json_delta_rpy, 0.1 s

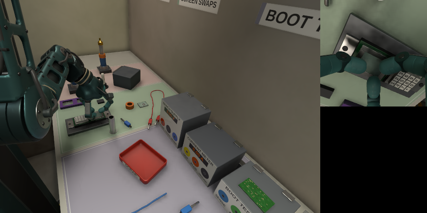R 190 137 35, -1 0 -100, -100 -1 1, 19, tips 0 -19 135, 15 9 134, -15 9 135. Base. Camera 143 -403 468, 43 67 -61, 87 -49 7

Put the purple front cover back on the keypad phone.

{"arm": {"position": {"x": 0.1, "y": 0.1, "z": 2.7}, "grip": 0.19, "thumb": {"thumb_x": 0.0, "thumb_y": -1.4, "thumb_z": 0.1}, "index": {"index_x": 1.1, "index_y": 0.6, "index_z": -0.3}, "middle": {"middle_x": -1.1, "middle_y": 0.6, "middle_z": -0.3}}}
